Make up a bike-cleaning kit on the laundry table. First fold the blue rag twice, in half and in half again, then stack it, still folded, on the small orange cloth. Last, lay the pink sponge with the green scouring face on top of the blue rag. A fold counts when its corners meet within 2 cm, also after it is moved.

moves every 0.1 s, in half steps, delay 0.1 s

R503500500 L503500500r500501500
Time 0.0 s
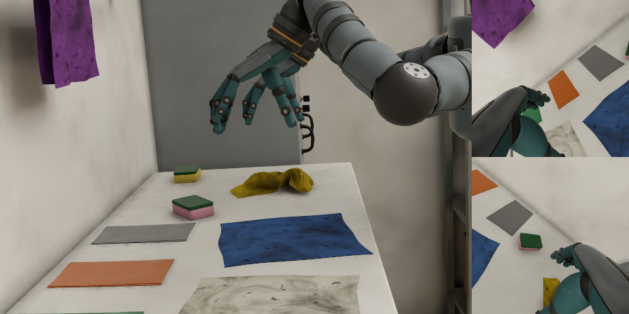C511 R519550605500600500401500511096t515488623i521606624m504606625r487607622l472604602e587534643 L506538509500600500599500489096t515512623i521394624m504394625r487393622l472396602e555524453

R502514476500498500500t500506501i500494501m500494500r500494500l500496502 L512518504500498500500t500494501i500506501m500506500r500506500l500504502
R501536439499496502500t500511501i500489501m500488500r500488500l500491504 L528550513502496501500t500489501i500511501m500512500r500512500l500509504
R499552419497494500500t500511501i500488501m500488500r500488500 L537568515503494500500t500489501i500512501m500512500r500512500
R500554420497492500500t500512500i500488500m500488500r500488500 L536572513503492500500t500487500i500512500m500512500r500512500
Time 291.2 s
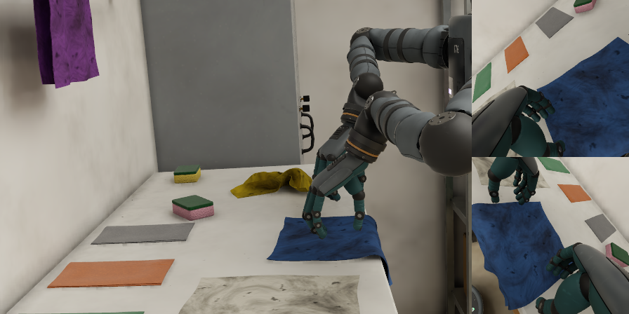C511 R552585567513599497407511465045t515517625i521577625m504577625r488578622l472580609e581515640 L540588517511599502598489485046t515483624i521423625m504422626r488422621l472420610e568540444

R500508503499530502500 L502502494502502504500
R502508501500530503500 L502502494500504503500
R503510500500530503500 L502502494500504503500
R503512497500534503500 L502506494501504506500
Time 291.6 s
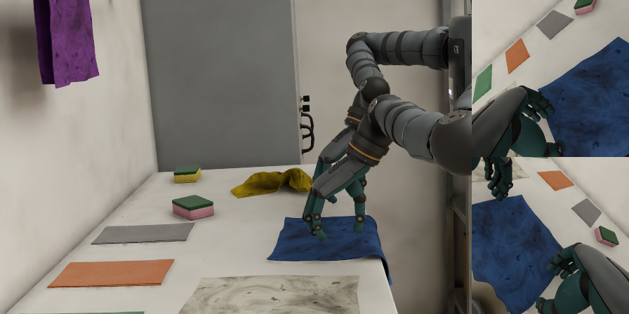C511 R551587567510599494401510487045t515517625i521577625m504577625r488578622l472580609e577518637 L540588516509600503598491483046t515483624i521423625m504422626r488422621l472420610e570539442

R504512495502536504500 L504508495501504506500
R502512494502534504500 L504508495501504506500
R502514494502530504500e468520464 L503510497501504506500
R503516497503522505500 L503512497501504506500
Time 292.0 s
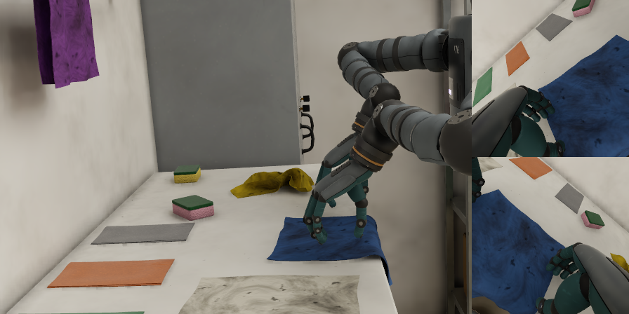C511 R551590566506600493401507513045t515517625i521577625m504577625r488578622l472580609e569523630 L540590514505600504598496480046t515483624i521423625m504422626r488422621l472420610e573540440

R504518498502512507500 L501514498502502507500
R504522501502506510500 L503520500
R504524501502502510500 L503524500502500504500
R503514500 L502516501
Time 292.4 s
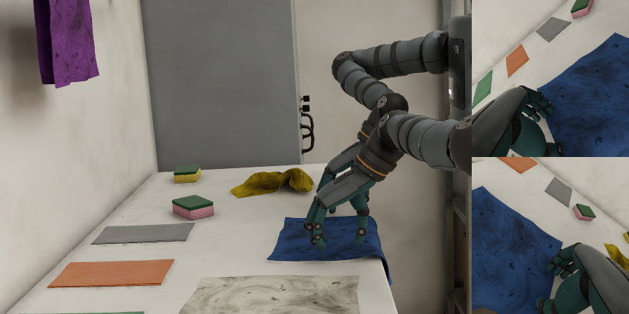C511 R551594566499600495403501522045t515517625i521577625m504577625r488578622l472580609e567529626 L540594514502600505598500479046t515483624i521423625m504422626r488422621l472420610e575541439

L502504501500500503500
hold
hold
hold
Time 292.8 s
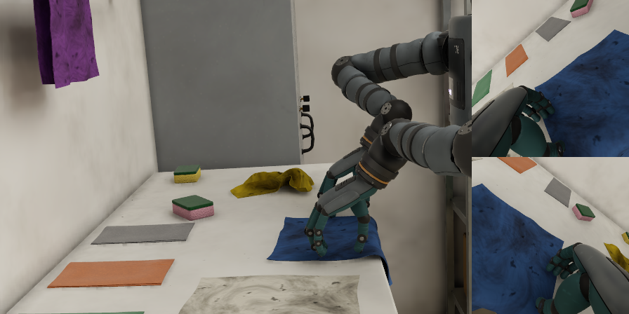C511 R551596566498600495402500522045t515517625i521577625m504577625r488578622l472580609e567529626 L540596514500600505598501478046t515483624i521423625m504422626r488422621l472420610e576541439

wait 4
L503500500
R502502501 L503502500
R502504501 L502504501
L502506501
R503504500
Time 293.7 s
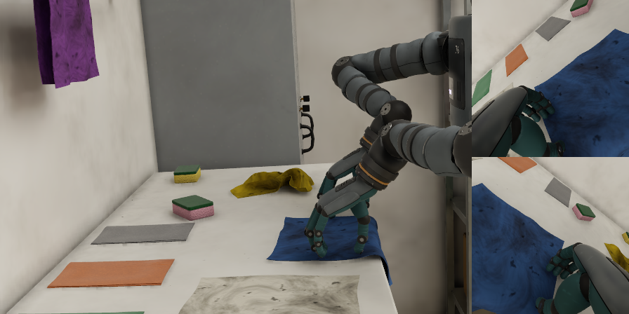C511 R551596566498600495402499522045t515517625i521577625m504577625r488578622l472580609e567529626 L539596514500600505598501478046t515483624i521423625m504422626r488422621l472420610e576542439

R503504500 L503502503
hold
L503500500
hold
hold
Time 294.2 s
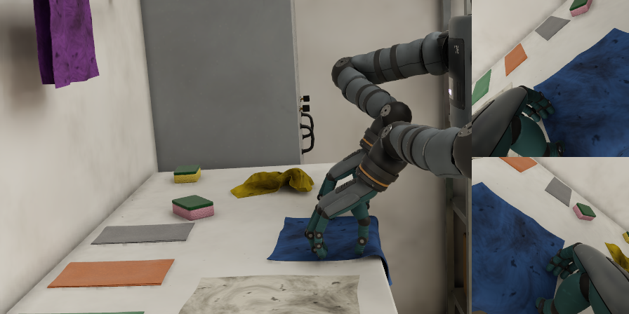C511 R551597566498600495402499522045t515517625i521577625m504577625r488578622l472580609e567530626 L540597514500600505598501478046t515483624i521423625m504422626r488422621l472420610e576542439

hold
R502502501 L502500501
R502504501 L502502501
R503504500
R503506500502500501500
L502502501
R503504503
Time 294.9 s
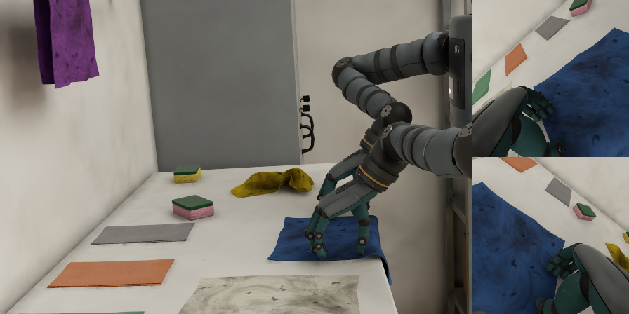C511 R551597566498600495402499522045t514517625i521577625m504577625r488578622l472580609e567530626 L540597514500600505598501478046t515483624i521423625m504422626r488422621l472420610e576542440

Rt501499499
Lm499500500
Rt501499500
hold
Rm500501501 L503502500
R499504502 L499502502
R492504501t501499500 L492502501
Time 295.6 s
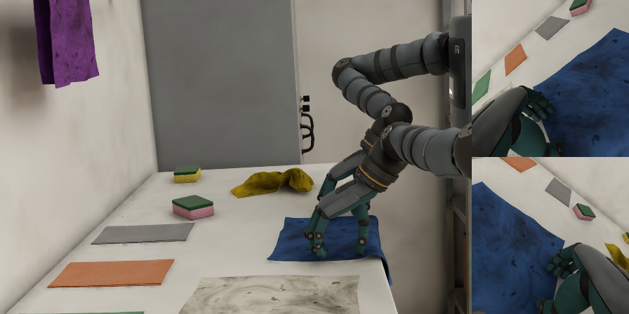C511 R551597566498600495402499522046t515516624i521577625m504577625r488578622l472580609e567530626 L540597514500600505598501478046t515484624i521423625m503423625r488422621l472420610e575542440

R482504503498500499500 L482502500498500499500t501500500
R473504504 L475502503m501499500
R469504503t501501500m500503501 L469502503
R466502504 L466504504
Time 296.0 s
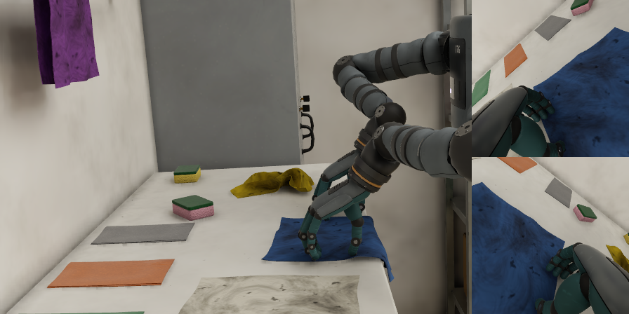C511 R547597566498600495402500522046t515515624i521577625m504575625r488578622l472580609e567529627 L535597515501600505598500478046t515484624i521423625m504424625r488422621l472420610e573542441

R465502505t501502500 L465502502
R465504505m500504501 L465502502t500499500
R463504504t500502500 L465502502
R465504505m500504502 L465502502t500498500m499498501
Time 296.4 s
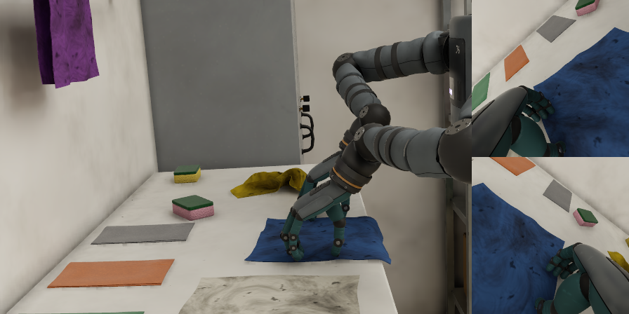C511 R539597567498600495402499522046t516516624i521577625m504576625r488578622l472580609e567527627 L527597515501600505598500478046t515485624i521423625m504424625r488422621l472420610e571542443

R466504504m500504502 L465502502
R466504504t499501501 L466502504t499498500
R471504504 L470504502m500498501
R476504504500500500500m500505501 L476504501m500497501
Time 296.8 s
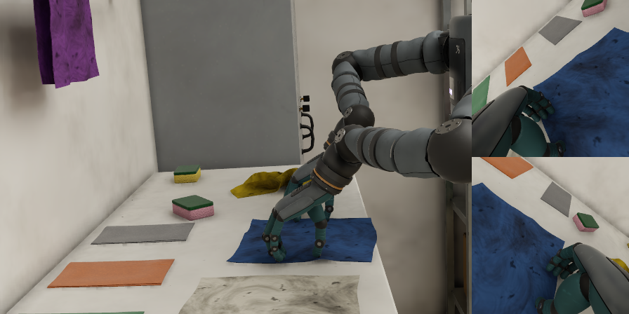C511 R531597567498600495402499522045t515517625i521577625m504577625r488578622l472580609e567526627 L519597516501600505598500478046t515484624i521423625m504423625r488422621l472420610e568543445

R485504503 L484504500
R490504502 L490504500
Rt500500499 L494502501
R499504502t500500499
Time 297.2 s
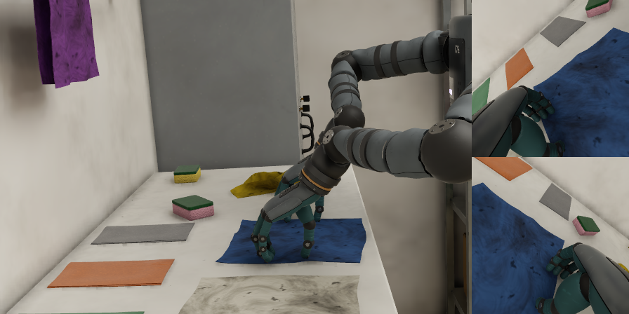C511 R527597567498600495402499522046t515517625i521577625m504579626r488578622l472580609e567526627 L516597516500600505598501478046t515484624i521423625m504423625r488422621l472420610e567543446

Rm499502501 Lm500498501
Lt501499500
Rm500501501
Rm500501501 L503496500
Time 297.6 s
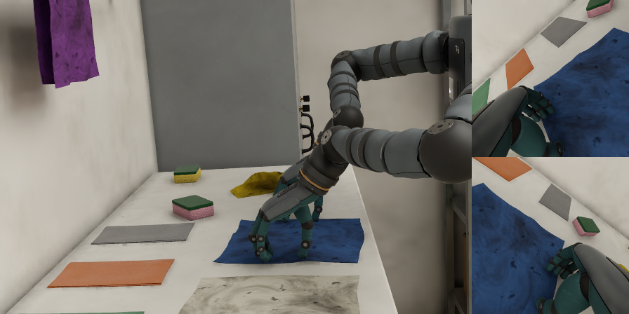C511 R527597567498600495402499522046t515517624i521577625m504579626r488578622l472580609e567526627 L515597516500600505598501478045t515483624i521423625m504422625r488422621l472420610e567543446

L504488501
L504486501t500501500
L508492499502502501500m500501499
L508500499m500502499
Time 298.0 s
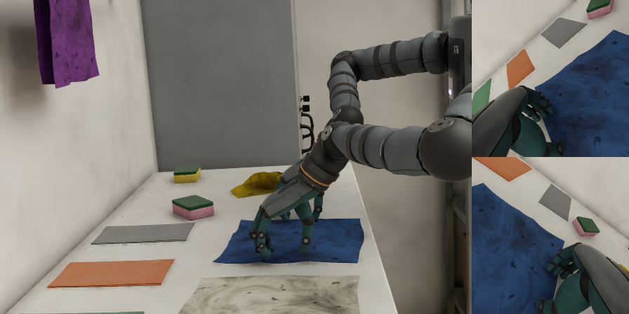C511 R527597567498600495402499522046t515517624i521577625m504578626r488578622l472580609e567526627 L516595516500600505597501478046t515483624i521423625m504421626r488422621l472420610e567542445

Rm500501500 L506510499
L503512503
L503508503
Rm500500501
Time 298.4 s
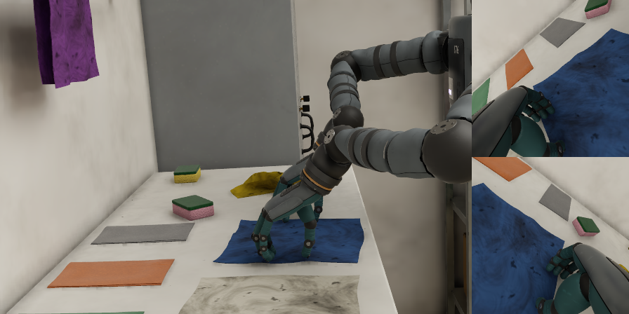C511 R527597567498600495402499522046t515517624i521577625m504578625r488578622l472580609e567526627 L517597516500600505597501477046t515483624i521423625m504423625r488422621l472420610e568543445

Rt500499500
hold
Rm500499500
R504508501 L502504501
hold
R504510501 L503506500
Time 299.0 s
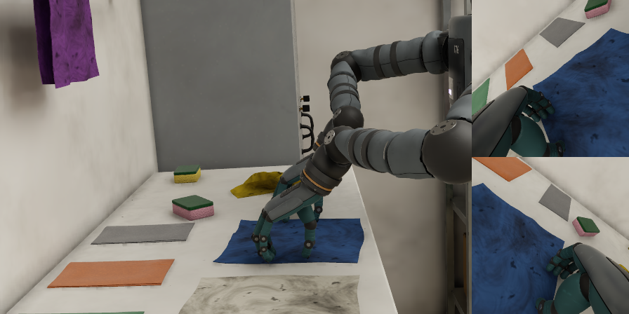C511 R527597567497600495402498522046t515516624i521577625m504578625r488578622l472580609e567526627 L517597516500600505597501477046t515484624i521423625m504423625r488422621l472420610e568543446

hold
Rt500500501m501500501 L503508500
hold
Lm500500501
Rt501500500
hold
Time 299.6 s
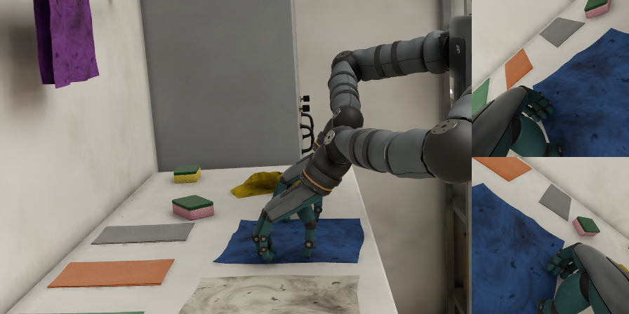C511 R527597567498600495402499522046t515516624i521577625m505577625r488578622l472580609e567526627 L516597516500600505597501478046t515484624i521423625m504423625r488422621l472420610e568543446

hold
Rt500505500i500495500m499495500r500495500l500496500 Lt500495500i500505500m500505500r500505500l500503500
hold
Ri500495500r500495500l500496500 Li500505500m500505500l500504500
Rt500505500i500495500m500495500r500495500l500496500 Lt500496500i500505500m500505500r500505500l500504500
Rt501505500i500495500m500496500r500495500l500496500 Lt500496500i500505500m500505500l500504500
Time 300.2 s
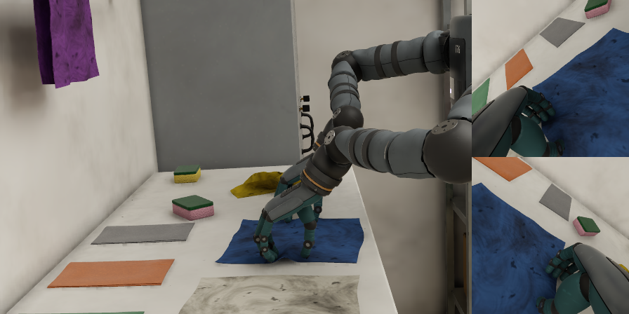C511 R527597567498600495402499522038t514518625i521572625m504572625r488573622l472576609e567526627 L517597516500600505597501477038t515481624i521428625m504428625r488427621l472424610e568543446

Ri500495500m500496500r500495500l500496500 L503506500t500496500i500505500m500505500r500505500l500504500
Rt501505500i500495500m500496501r500495500l500495500 Lt500496500i500505500m500504500r500505500l500504500
Rt500505500i500495500m500496501r500495500l500495500 Lt500495500i500505500m500504500l500504500
Rt500506500i500495500m500496501r500495500l500495500 Li500505500m500504500r500504500l500505500
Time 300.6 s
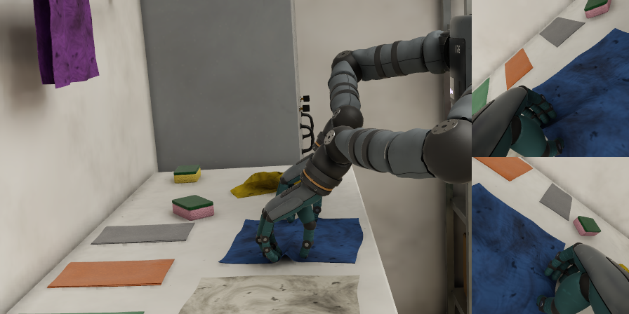C511 R527597567498600494402500522030t515521625i521566625m504566625r488566622l472570609e567526627 L517597516500600505597501477029t515479624i521434625m504434625r488433621l472429610e568543446

Rt500506500i500495500m500496500r500495500l500494500 Lt500495500i500505500m500504500r500505500l500505500
Rt500506500i500495500m500495500r500495500l501494500 Lt500495500i500505500m500504500l500506500
Rt500506500i500495500m500495500r500495500l501494500 Lt500495500i500505500m500504500r500505500l500506500
Rt500507500i500495500r500495500l500494500 L502508501t500495500i500505500m500504500r500505500l500506500
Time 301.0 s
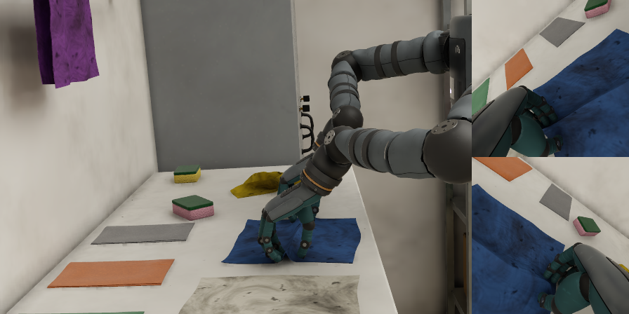C511 R527597567498600494402499522019t515526625i521560625m504561625r488560622l472563609e567526627 L517597516500600505597501477019t515474624i521440626m504439625r488438621l472435610e568543446

Rt500507500i500495500m500496501r500495500l500494500 Lt500495500i500506500m500504500l500506500
R502508504t500507500i500494500m500496501r500495500l500494500 Lt500495500i500506500m500504501r500505500l500506500
Rt500507500i500494500m500495501r500495500l500494500 L503506500t500495500i500506500m500504501r500505500l500506500
R503510503t500507499i500494499m500495500r500495500l500494500 Lt500495500i500506499m500504500r500505500l500506500
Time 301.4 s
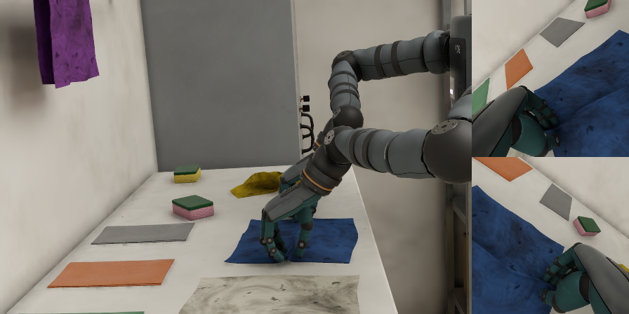C511 R527597567498600494402499522007t515533625i521554626m504555625r487554622l472556610e567526627 L516597516500600505597501478008t515469624i521446626m504444625r488444622l472443610e568543446

Rt500507499i500494498m500495500r500495500l500494500 Lt500495500i500506498m500505500r500505500l500506500
Rt500503499m500495500r500495500 L503508500t500495500m500505500r500505500l500506499
Rt500504499i500498500m500499500 L503508500t500494500r500505500
Rt502520493i499490497m501496498 Lt500497500i499501500r500504500
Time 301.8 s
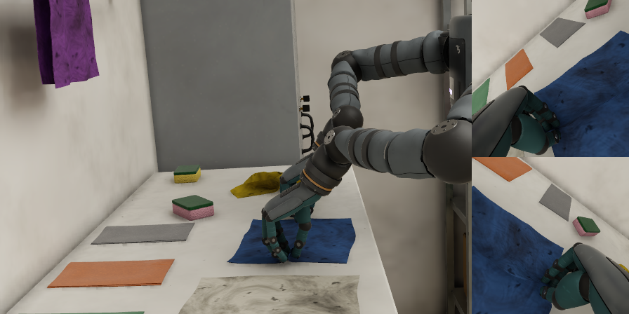C511 R527597567498600495402499522001t515534625i521550625m504550625r487548622l472549610e567526627 L516597516500600506597501477001t515467625i522451625m504449625r488450622l472450609e568543446

R506510502t504536483i498482491m501493495 Lt502480493i498508497m500504497
Rt506545474i497476487m501489493 Lt504464483i497517492m501510495
Lt507454473i497524487m501513492
Lt507456474m501512493
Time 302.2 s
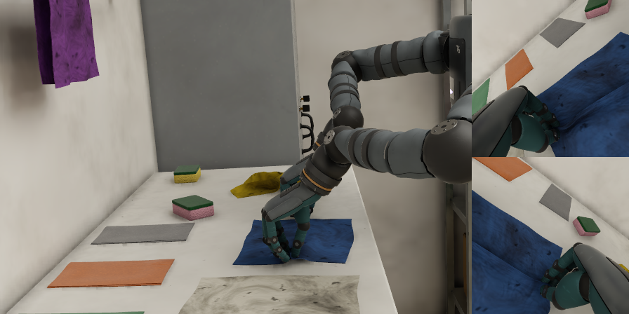C511 R527597567498600494402499522000t516537624i521550625m504549624r487547622l472549610e567526627 L516597516500600506597501477000t514463625i521451625m504451625r488453622l472451609e568543446

L506506499
Ri497475487 Lt507458475
hold
hold
Rt505538479i498479489m500493496r500503500l499502500
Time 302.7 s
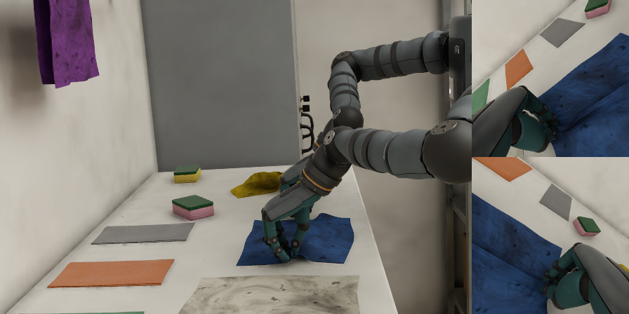C511 R527597567498600494402499522000t516538624i521550626m504548624r487547622l472549610e567526627 L516597516500600506597501477000t514462624i521451625m506451625r488453622l472451609e568543446

Rt502516492i499499498m500508500r500508500l497512501
Rt500489500i500519501m500523502r499525501l498522501
Rt500478501i500526501m500528502r499526500l500524500
Rt500473501i500523499m500524501r501519500
Ri500524498m500518500r501510499l501509499
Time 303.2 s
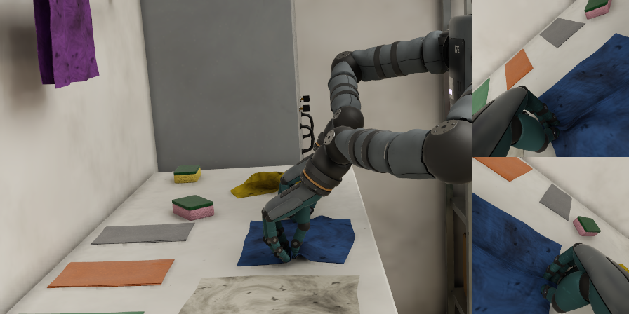C511 R527597567497600495402499522026t515527624i521566626m504569625r487571622l470571610e567526627 L516597516500600506597501477000t514462624i521451625m506451625r488453622l472451609e568543446

Rt500488500i500516498m501511500l502506499
Rt500492500i500505500m501508500r500503500
Ri500496501m500505501
Rt500501500i500497501r500499500
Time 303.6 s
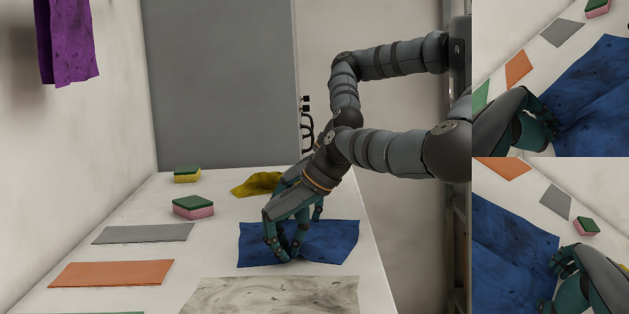C511 R527597567498600495402499522052t515516624i521585624m505581624r488577622l472579609e567526627 L516597516500600506597501477000t514462624i521451625m506451625r488453622l472451609e568543446

Rt501516499i500493501m499497501r500499500
Rt502530494i500487499m500493500
Rt503537489i500482497m500490499
Rt502524492m500490499r500496500l500496500
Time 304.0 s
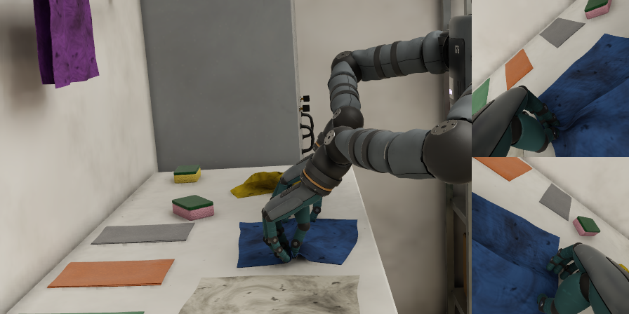C511 R527597567498600495402499522025t516535621i521573625m504578624r488577622l473579609e567527627 L516597516500600506597501477000t514462624i521451625m506451625r488453622l472451609e568543446

Rt498475505i500509501m500502502r500501500l500501500
Rt497465509i500515503m499506503l500501500
Rt498466507m499509503
Rt500485502i500508501m499507503
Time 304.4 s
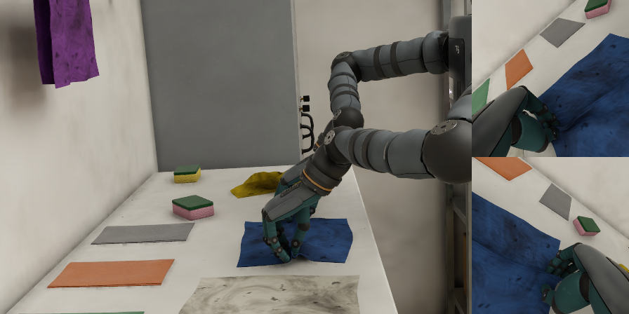C511 R527597567497600495402498522037t515524623i521576625m504575624r488577622l473579609e567526627 L517597516500600506597501477000t514462624i521451625m506451625r488453622l472451609e568543446

Rt500492501i500501500m500506502
Rt500495501i500498500
hold
Rt500498500
Rt500499500
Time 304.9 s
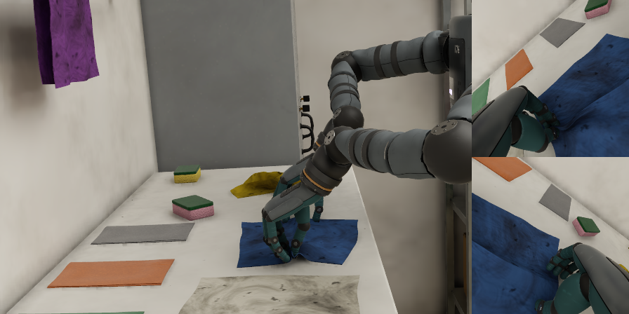C511 R527597567498600495402499522049t515514625i521578626m504578625r488577622l473580609e567526627 L516597516500600506597501477000t514462624i521451625m506451625r488453622l472451609e568543446

R502498501500500500500
R503494503t500501500
R502492501
R496494502t500503500m500498499
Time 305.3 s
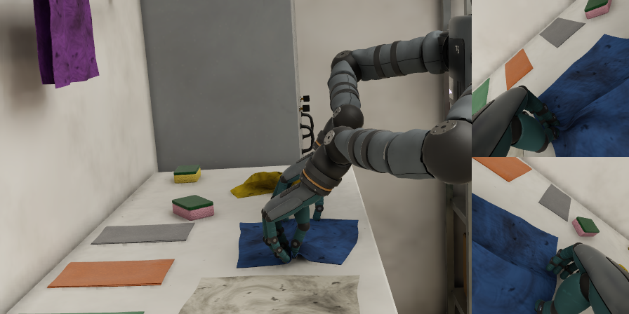C511 R527596567498600495402499522050t515514625i521577626m504581627r488577622l473580609e567526627 L516597516500600506597501477000t514462624i521451625m506451625r488453622l472451609e568543446

R490498500501502498500m500497499
R493508499m500497499
R500512500
R504510501m500499500
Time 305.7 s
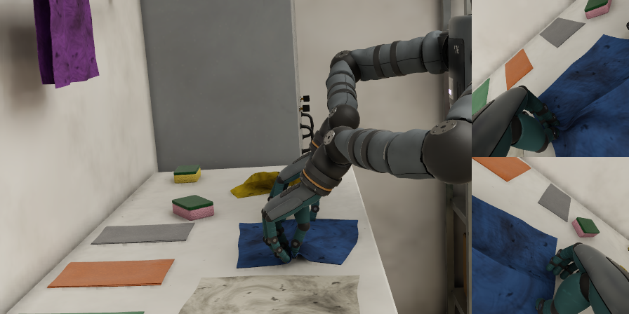C511 R525597567498600496403499523047t515516625i521577626m504578625r488577622l473580609e566526626 L516597516500600506597501477000t514462624i521451625m506451625r488453622l472451609e568543446

R504506501m500499500
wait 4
R504508501
Rt500501499
R504510501
hold
hold
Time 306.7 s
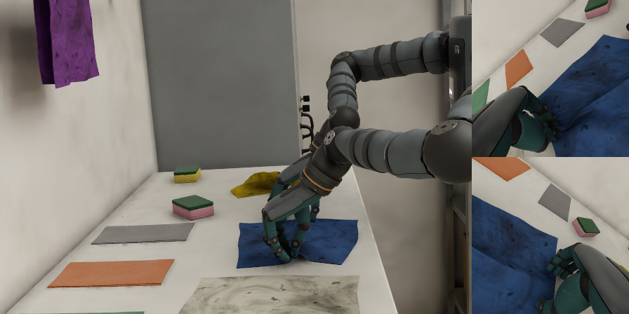C511 R525597567498600495403499523046t515516624i521577626m504577625r488577622l473580609e566527626 L516597516500600506597501477000t514462624i521451625m506451625r488453622l472451609e568543446

Ri500500499
hold
Rt500501501
Rm501500501
Rm500499501r500498500l500499500
Rt500505500i500496500m500496500r500495500l500495500
Rm500495500r500495500
Ri500496501r500495500l500495500
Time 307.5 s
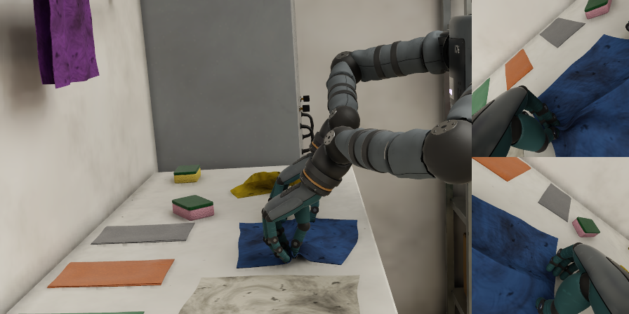C511 R525597567498600495403499522041t515518624i521574625m504574625r488574622l473576609e566527626 L516597516500600506597501478000t514462624i521451625m506451625r488453622l472451609e568543446

Rt500505500i500497501m500496501r500495500l500495500
Ri500496500m500496500r500495500l500495500
Rt500504500i500494500m500496501r500494500l500495500
Rt500504500i500494500m500496500r500494500l500495500
